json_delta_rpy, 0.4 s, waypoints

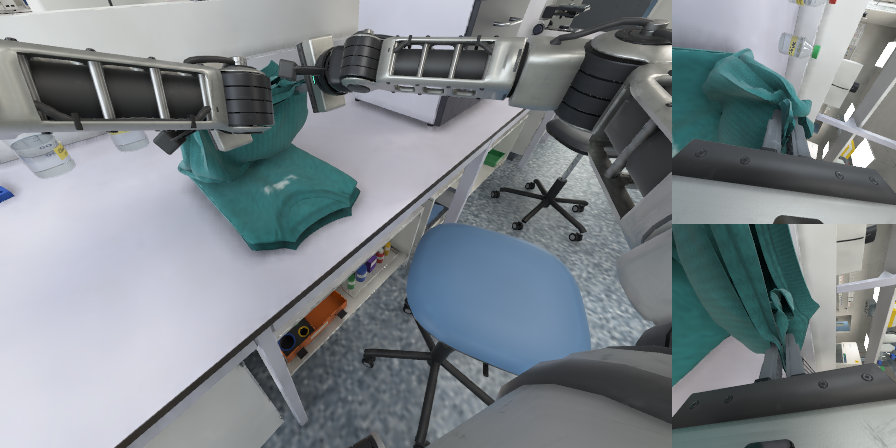R 686 -201 215, 91 22 -34, 33 10 94, 7. L 626 -13 209, 91 25 -34, 32 11 94, 8. Base. Head -24 45. Camera 115 -33 391, 65 -29 -70, -41 -91 0

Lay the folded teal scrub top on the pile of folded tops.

{"right": {"position": {"x": -8.6, "y": -2.6, "z": -1.1}, "rotation": {"roll": -0.4, "pitch": 0.2, "yaw": 0.0}}, "left": {"position": {"x": -8.3, "y": -1.7, "z": -0.9}, "rotation": {"roll": 0.2, "pitch": 0.5, "yaw": -0.5}, "grip": 0.05}}
